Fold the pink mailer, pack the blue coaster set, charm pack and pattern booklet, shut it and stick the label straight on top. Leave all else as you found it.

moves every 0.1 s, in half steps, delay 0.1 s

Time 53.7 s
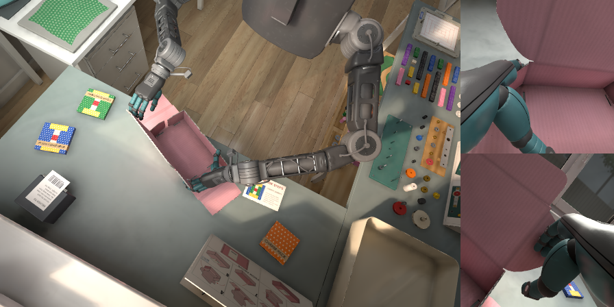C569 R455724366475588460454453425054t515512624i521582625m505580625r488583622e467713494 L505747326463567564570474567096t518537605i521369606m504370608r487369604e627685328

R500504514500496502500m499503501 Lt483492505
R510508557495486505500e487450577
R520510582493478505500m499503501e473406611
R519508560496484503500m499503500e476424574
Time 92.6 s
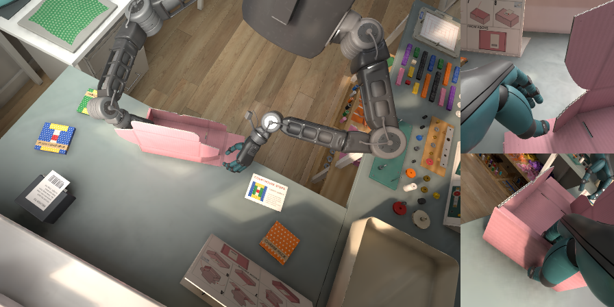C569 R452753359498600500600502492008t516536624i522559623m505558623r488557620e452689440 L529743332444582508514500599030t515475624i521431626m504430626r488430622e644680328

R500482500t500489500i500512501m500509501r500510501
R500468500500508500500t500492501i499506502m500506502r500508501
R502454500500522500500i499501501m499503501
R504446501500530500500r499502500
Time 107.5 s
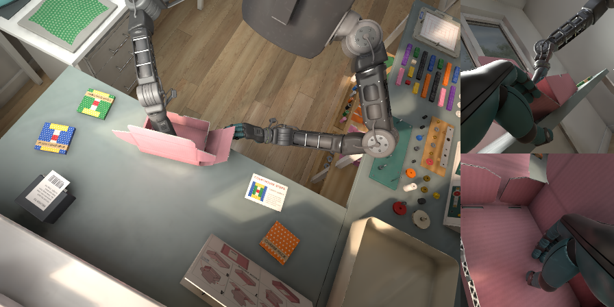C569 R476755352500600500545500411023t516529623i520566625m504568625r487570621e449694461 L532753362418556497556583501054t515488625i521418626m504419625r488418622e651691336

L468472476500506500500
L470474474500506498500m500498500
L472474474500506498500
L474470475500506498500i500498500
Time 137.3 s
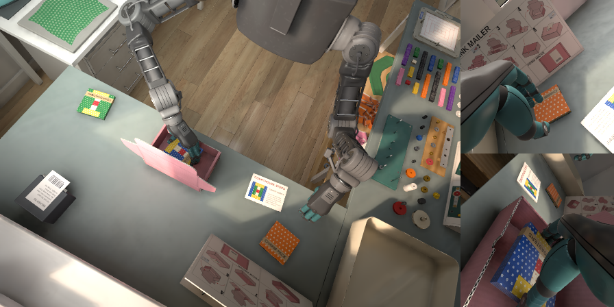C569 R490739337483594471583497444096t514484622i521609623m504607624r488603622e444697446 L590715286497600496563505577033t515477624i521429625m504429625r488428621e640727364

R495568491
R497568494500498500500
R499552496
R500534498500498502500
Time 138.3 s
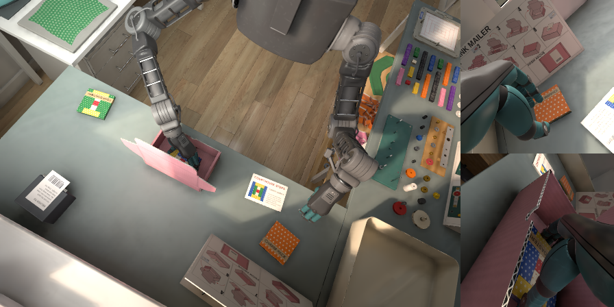C569 R489756334483594470584498445096t514484622i521608623m504607624r488603622e448703445 L590715285497600496563505577033t515477624i521429625m504429625r488428621e640727364

hold
Rm499494501r501497501
Rt500516504i500488503m499495501r501498501
Rt500506502i500495501m500498500r500499500
Rt500499500i500501500m500501500r500501500
Rt500497498i500504498m500503498r500503500
Rt500496497i500505497m500505497r500505499
Rt498493495i500508495m500508495r500509496
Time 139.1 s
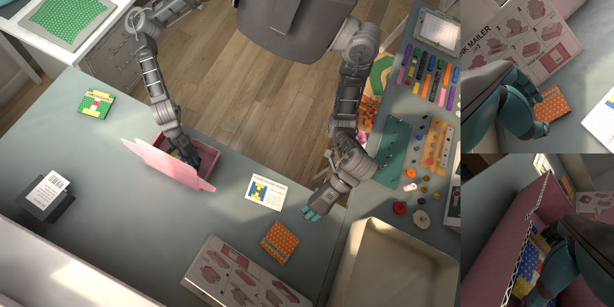C569 R489756334483594470584498445096t514481620i521611622m504609623r488605622e448703444 L590715285497600496563505577033t515477624i521429625m504429625r488428621e640727364

Rt501496497i500505497r500510495
Ri500502499m500504498r500509495
Rt502501500r500505497
hold
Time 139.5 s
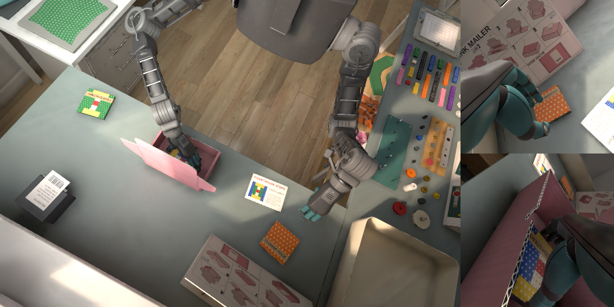C569 R489756334483594470584498445096t515477617i521616618m504616619r488616616e448703445 L590715285497600496563505577033t515477624i521429625m504429625r488428621e640727364

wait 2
R500498500
R500480502
R501458504
R501446506
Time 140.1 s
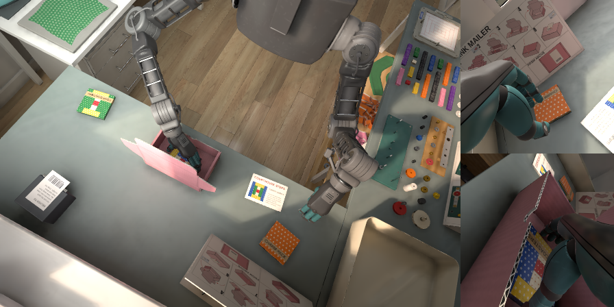C569 R489754334483594470584498445096t515478617i521616618m504616619r488617616e448703445 L590715285497600496563505577033t515477624i521429625m504429625r488428621e640727364

R503442508
R505442509
R506442511
R499434524
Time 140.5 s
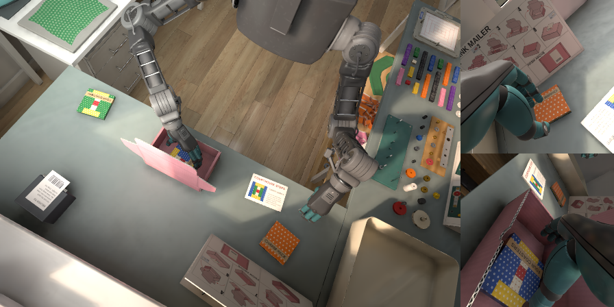C569 R490742336483594470584498445096t515478617i521616618m504616619r488617616e445699445 L590715285497600496563505577033t515477624i521429625m504429625r488428621e640727364

R492426544
R472440559502506498500
R450458562503514493500e470444571
R438468559503518492500
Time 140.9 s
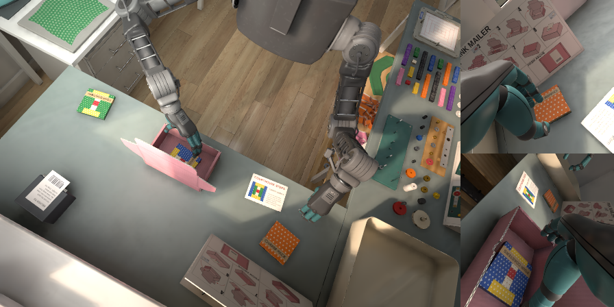C569 R487728344483594470583497444096t515478617i521616618m504616619r488617616e441693452 L590715285497600496563505577033t515477624i521429625m504429625r488428621e640727364

R431472556503520492500
R431478556503520492500
R429478557503520493500
R427480555505518493500
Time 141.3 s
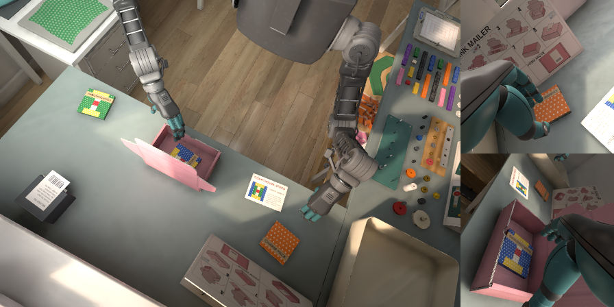C569 R473722357485596475573494432096t515478617i521616618m504616619r488617616e436678470 L590715285497600496563505577033t515477624i521429625m504429625r488428621e640727364

R425484553505518491500
R424488551503520492500
R424488549503520493500
R430492536503526492500
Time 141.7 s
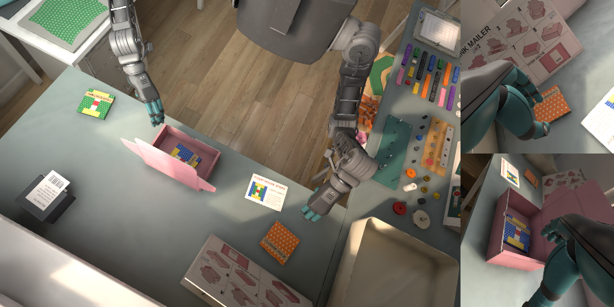C569 R457718369487597479562492422096t515478617i521616618m504616619r488617616e437658484 L590715285497600496563505577033t515477624i521429625m504429625r488428621e640727364

R442498520503534492500
R449500511503536492500
R451500509503536492500
R449500511503538492500
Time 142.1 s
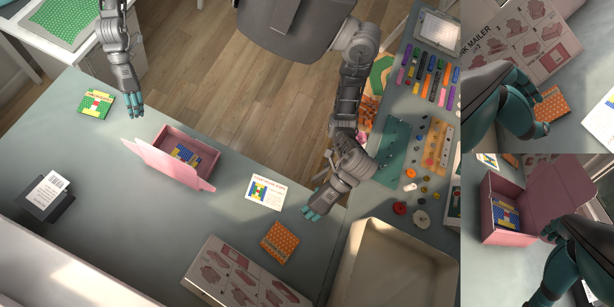C569 R443717375489598484542490410096t515478617i521616618m504616619r488617616e440646490 L590715285497600496563505577033t515477624i521429625m504429625r488428621e640727364

R451500513503538492500
R452500515505536489500
R452500517503536490500
R458498520501530494500e510454499
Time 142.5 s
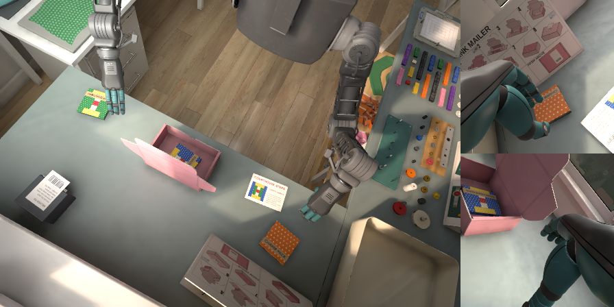C569 R433717378492599490514491401096t515478617i521616618m504616619r488617616e441641491 L590715286497600496563505577033t515477624i521429625m504429625r488428621e640727364

R474498514501520496500e511422478
R485498506502514498500e511412460
R488500502502512498500e512420454
R486498504501512496500e513438462
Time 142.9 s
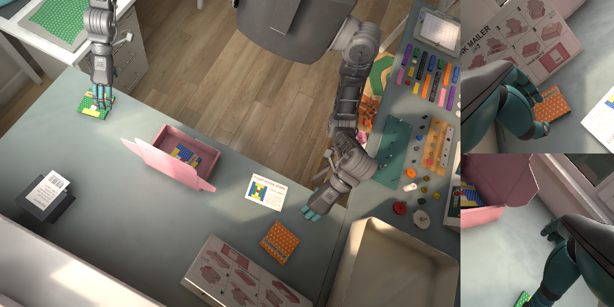C569 R426717382495600492496492400096t515478617i521616618m504616619r488617616e443627487 L590715286497600496563505577033t515477624i521429625m504429625r488428621e640727364

R481498511501516496500e515446466
R470494518501526494500e523436460
R469494521503528493500
R479496511502516498500
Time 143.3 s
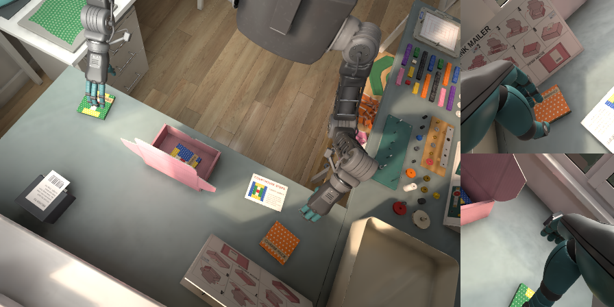C569 R422716384497600494482494402096t515478617i521616618m504616619r488617616e447614478 L590715286497600496563505577033t515477624i521429625m504429625r488428621e640727364

hold
hold
R500500502500500500500
hold
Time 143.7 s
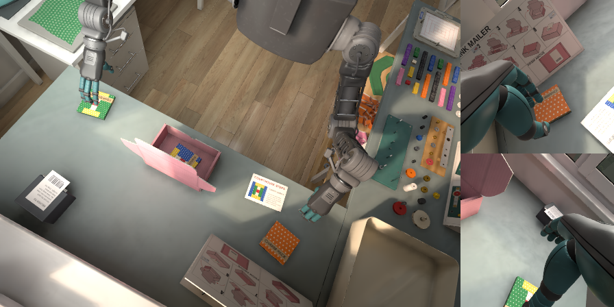C569 R419716385498600495475495403096t515478617i521616618m504616619r488617616e448610476 L590715286497600496563505577033t515477624i521429625m504429625r488428621e640727364

R500500500
L499500494498506500500t500510500i500490500m500490500r500491500
L495502480496520499500t500522501i500478500m500482501r500484501
L494502471492532497500t500530500i500469499m500473501r500471501
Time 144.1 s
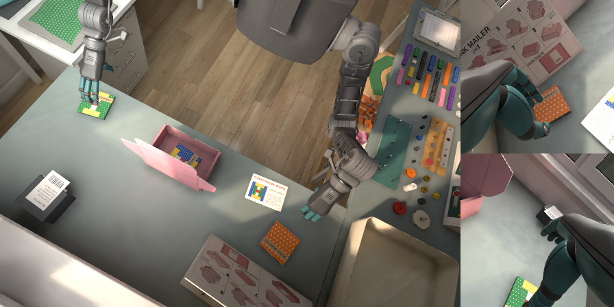C569 R419716386498600495475495403096t515478617i521616618m504616619r488617616e448610476 L590715285497600496565506576038t515480624i521427626m504427625r488426621e640727364

L493504467490538497500t500532494i499469494m500468496r500469495
L493506467492538499500t500525492i500477492m500472492r500476494
L493508467492538499500t499515493i500486493
L493508465490536499500t499507496i500493496m500492496r500491496
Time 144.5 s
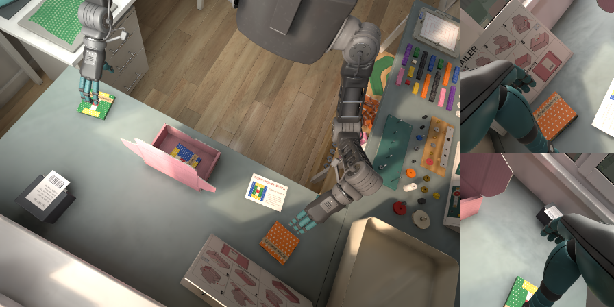C569 R419716386498600495475495403096t515478617i521616618m504616619r488617616e448610476 L589717278496599491582508556096t515517620i521389621m504390622r488390618e642723359

L495512466490536499500
L496514468492538497500t501501499
L494514469492538497500
L494516469490536499500
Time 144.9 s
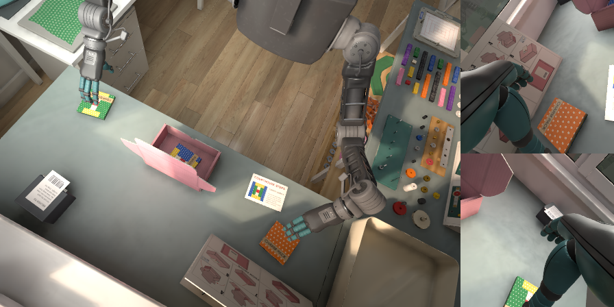C569 R419716386498600495475495403096t515478617i521616618m504616619r488617616e448610476 L587719271494599485595511530096t514524617i521382617m504382618r488382615e643719353

L496520470490536499500
L496522474492536497500
L496522474492536497500e486480474
L494526475490538499500
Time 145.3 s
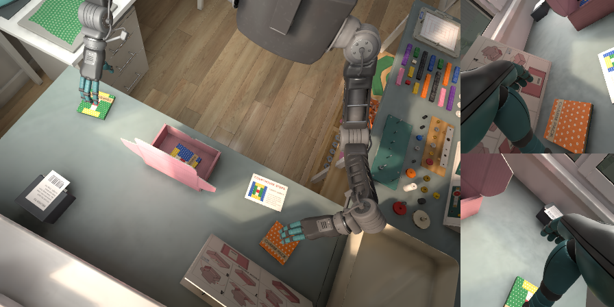C569 R419716386498600495475495403096t515478617i521616618m504616619r488617616e448610476 L586723264490598480599511502096t515524616i521382617m504382618r488381614e642714346

L495528477490538499500
L497528478492536497500
L497528480492536497500
L497530480490536497500
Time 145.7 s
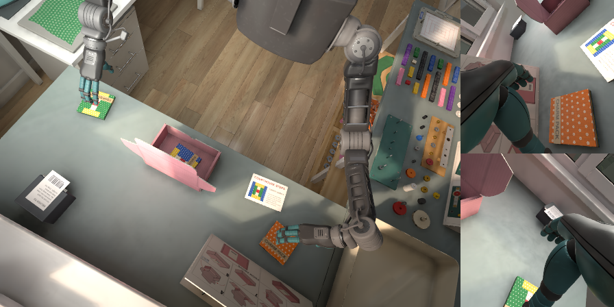C569 R419716386498600495475495403096t515478617i521616618m504616619r488617616e448610476 L585729259484596477596509473096t515524616i521382617m504382618r488381614e639709340

L497532480490538497500
L497528482492538497500
L498520486492536497500
L499512492492530499500
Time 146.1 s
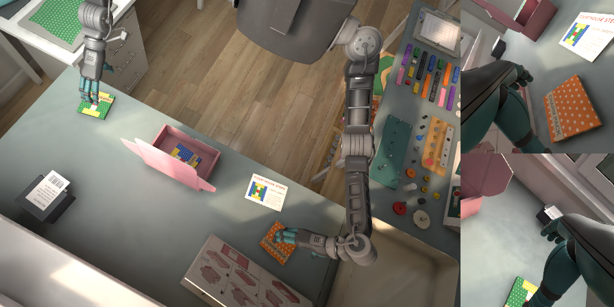C569 R419716386498600495475495403096t515478617i521616618m504616619r488617616e448610476 L584735255479595476584505447096t515524616i521382617m504382618r488381614e635703334

L500506498496516499500
hold
L500500500500500500500
L500500500
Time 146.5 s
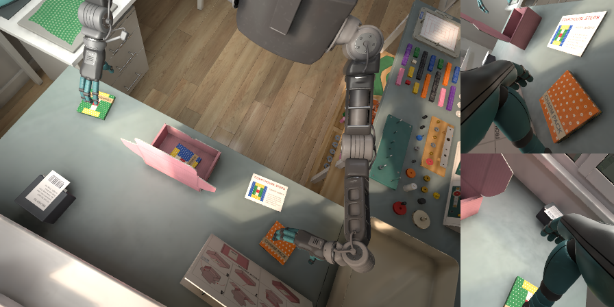C569 R419716386498600495475495403096t515478617i521616618m504616619r488617616e448610476 L584737254476594476576503435096t515524616i521382617m504382618r488381614e633699331

hold
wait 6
L483526521
L467554539e494546531
L469578537500502500500
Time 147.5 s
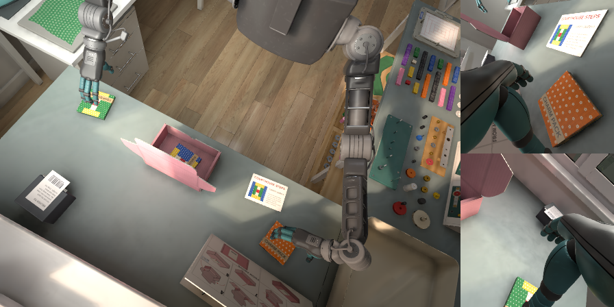C569 R419716385498600495475494403096t515478617i521616618m504616619r488617616e448610476 L582741256476594476576503435096t515524616i521382617m504382618r488381614e634701333

L482580519
L497564505
L500542500
L500522500
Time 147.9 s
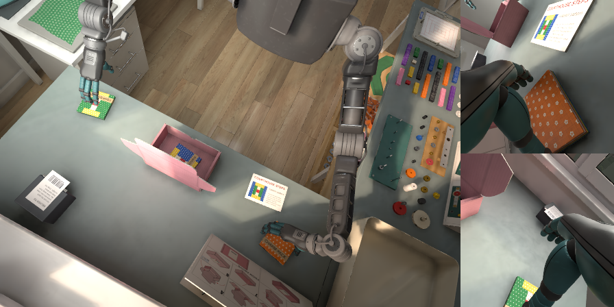C569 R419716385498600495475495403096t515478617i521616618m504616619r488617616e448610476 L578755260476594476576503435096t515524616i521382617m504382618r488381614e632707337

hold
hold
Lt500498501i500507504m500506504r500506504
Lt500488507i500513507m500513507r500512507
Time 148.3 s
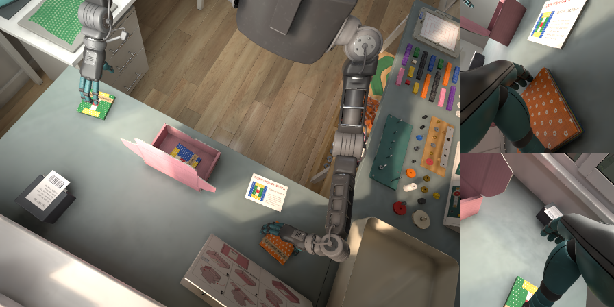C569 R419716386498600495475495403096t515478617i521616618m504616619r488617616e448610476 L578757260476594475576503435096t515524616i521382617m504382619r488382615e631707337

Li500512507m500513506r500512506
Li500514506m500513503r500512503
Lt501491503i500503501m500499499r500504501
Lt501483505i500506502m500500499
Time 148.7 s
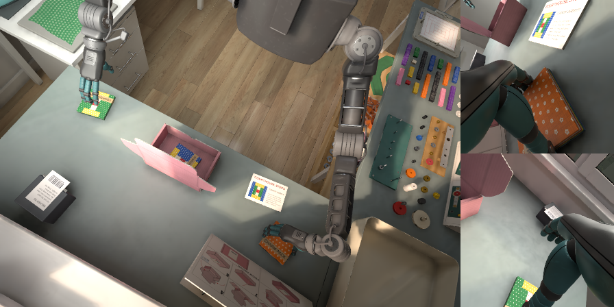C569 R419716385498600495475494403096t515478617i521616618m504616619r488617616e448610476 L578756260475594475576503435096t514519620i520390622m504394625r488396621e631707337

Lt501475506i500510502m500502500r500499500
Lt501475505i500512503m500506501r500504501
Lt501477505m500507501r500506502
L499506504
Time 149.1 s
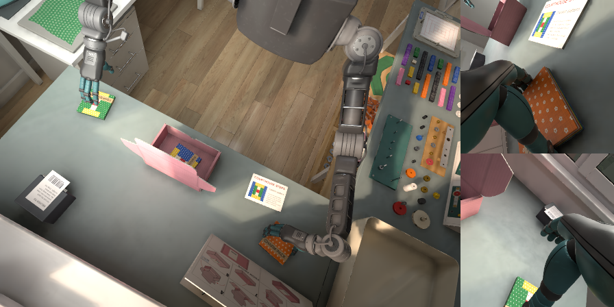C569 R419716385498600495475494403096t515478617i521616618m504616619r488617616e448610476 L579756260476594475576502435096t514514622i520391622m504392624r488394621e632707337

Li501511504
Lr500505501
L498504502
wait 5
L500482502
L500454502
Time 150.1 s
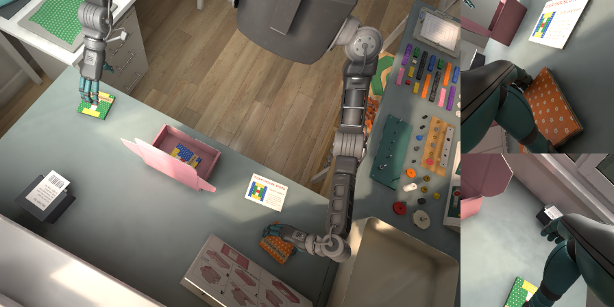C569 R419716385498600495475494403096t515478617i521616618m504616619r488617616e448610476 L578756260476594475576503435096t514515622i520391622m504393624r487395621e632707337

L500420500500498500500
L495404505500494500500e508498499
L478420529500492500500t500479504m500508501
L458450557500492500500
